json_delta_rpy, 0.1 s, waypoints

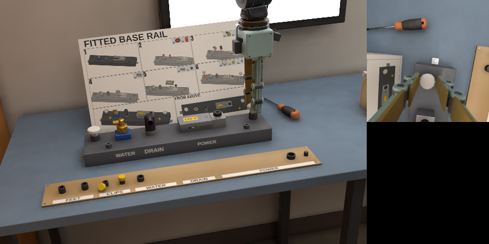R 211 -823 102, 0 0 -100, -1 100 0, 44. Base. Camera 604 395 677, -12 -89 -45, -98 17 -6

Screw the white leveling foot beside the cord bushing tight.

{"arm": {"position": {"x": 0.4, "y": -0.2, "z": 0.0}, "rotation": {"roll": 0.0, "pitch": 0.0, "yaw": 29.8}}, "base": {"forward": 0.4, "left": 0.0, "turn_left": 0.0}}
